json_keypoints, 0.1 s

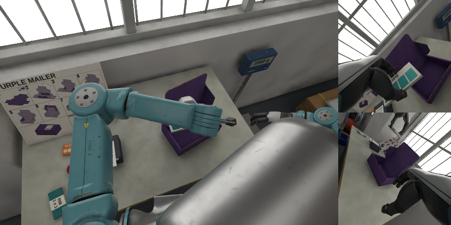R 412 -331 159, 12 22 -97, 46 85 26, 66, tips 15 6 125, 21 87 126, 4 87 125. L 392 14 303, 3 1 -100, -98 -20 -3, 49, tips 17 -11 124, 22 -75 125, 5 -75 125. Base. Camera 71 128 881, 52 -8 -85, -9 -100 5
{"right": {"points": [397.2, -358.0, 274.8, 392.2, -367.5, 147.7, 432.2, -294.5, 169.9], "thumb": [15.1, 5.8, 124.7], "index": [20.9, 86.7, 125.6], "middle": [4.2, 87.2, 125.3]}, "left": {"points": [388.6, 13.7, 422.5, 358.1, 7.6, 301.6, 426.0, 21.4, 303.6], "thumb": [16.6, -10.8, 124.5], "index": [21.5, -75.1, 125.4], "middle": [4.5, -75.4, 125.3]}, "base": [0.0, 0.0, 0.000]}

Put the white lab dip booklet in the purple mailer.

{"right": {"points": [397.0, -357.8, 275.0, 392.1, -367.3, 147.9, 432.1, -294.3, 170.1], "thumb": [15.1, 5.9, 124.7], "index": [20.9, 86.9, 125.6], "middle": [4.3, 87.9, 125.5]}, "left": {"points": [386.6, -31.3, 437.2, 363.2, -35.6, 316.4, 417.0, -25.6, 318.0], "thumb": [17.5, -34.2, 121.3], "index": [20.5, -60.6, 122.6], "middle": [3.8, -68.2, 124.0]}}
